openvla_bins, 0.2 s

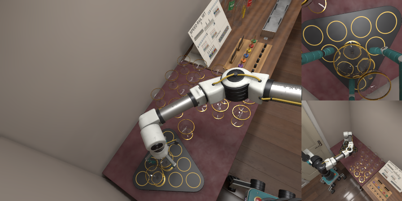R 69 288 929, 20 51 83, -22 85 -47, 94, tips 0 -53 199, 46 27 200, -46 27 200. Base. Camera 1069, -20 -51 -83

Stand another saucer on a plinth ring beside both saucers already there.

127 125 123 128 128 128 137 128 128 128 128 128 128 128 128 128 128 128 128
